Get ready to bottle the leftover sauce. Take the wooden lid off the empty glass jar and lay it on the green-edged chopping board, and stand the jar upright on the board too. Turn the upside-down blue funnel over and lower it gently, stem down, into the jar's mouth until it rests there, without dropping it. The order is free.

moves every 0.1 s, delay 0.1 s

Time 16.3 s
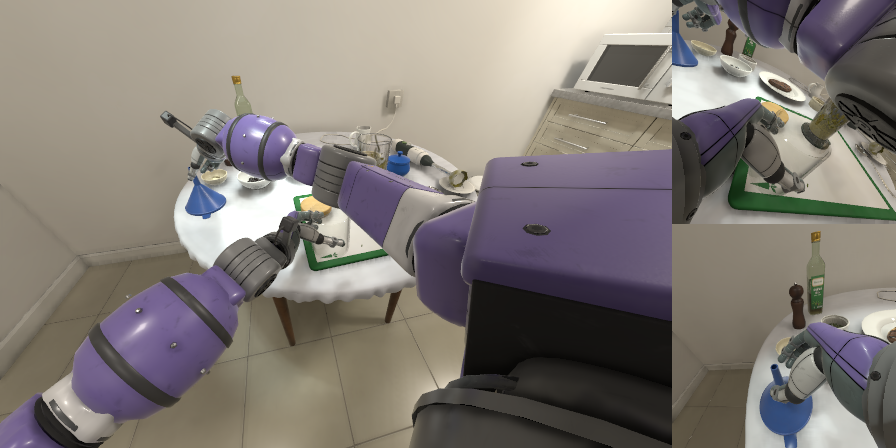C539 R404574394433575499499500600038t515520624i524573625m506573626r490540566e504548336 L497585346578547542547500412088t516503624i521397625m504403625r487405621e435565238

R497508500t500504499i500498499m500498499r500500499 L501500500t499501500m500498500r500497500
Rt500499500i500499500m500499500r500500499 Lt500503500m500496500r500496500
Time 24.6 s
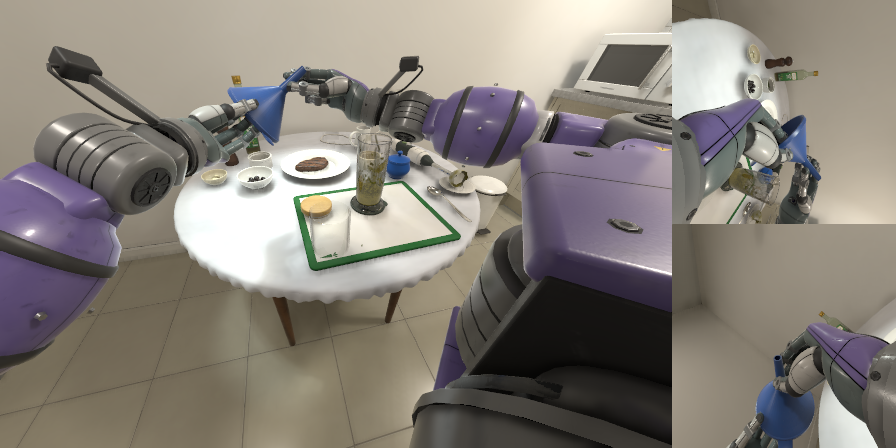C539 R482518368405493469471482594010t516533624i524559626m506558625r490543556e593531315 L466524351563475573552444436000t515460624i521447625m504447625r487442621e425549235

Rt500503499i500498499m500498499
Rt500499500i500501500m500501500
Rt500499500i500501500m501502500
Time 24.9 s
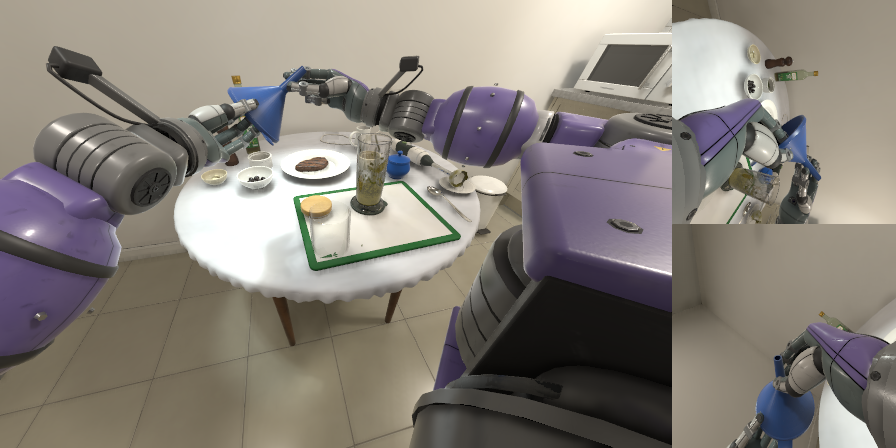C539 R482518368405493469471482594011t516533624i524560626m506558625r490543556e593531315 L466524351563475573552444436000t515460624i521447625m504447625r487442621e425549235

Rt500499500i500502500m500502500
Rt500498500i500502500m500503500
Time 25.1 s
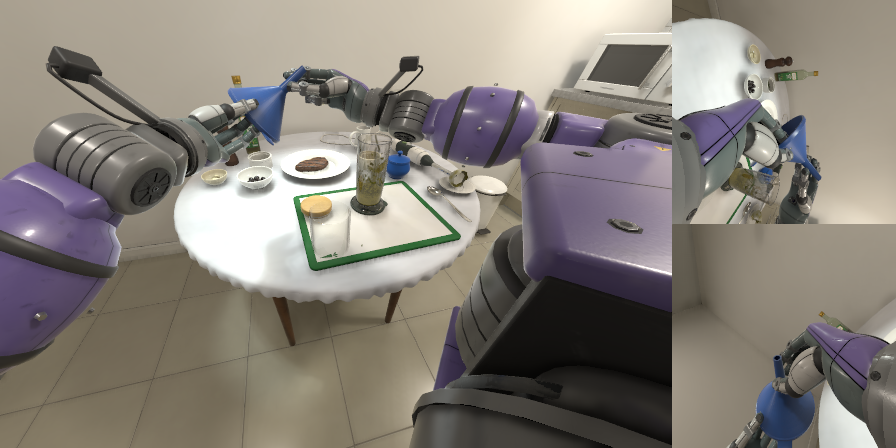C539 R482518368405493469471481594014t516531624i524561626m506559625r490543556e593531315 L466524351563475573552444436000t515460624i521447625m504447625r487442621e425549235

Rt499494500i500507500m500508500r500499502
Rt499493500i500508500m500509500r500499505
